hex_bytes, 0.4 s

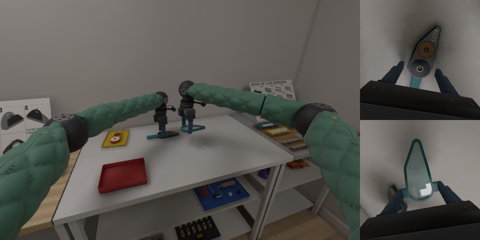R 37 390 762, 0 100 0, 32 0 -95, 85. L -110 467 855, 0 100 -1, 31 -1 -95, 80. Camera 498, 0 41 91, 100 0 0

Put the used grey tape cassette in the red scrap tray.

8008008008008008005878048048228168068009F0
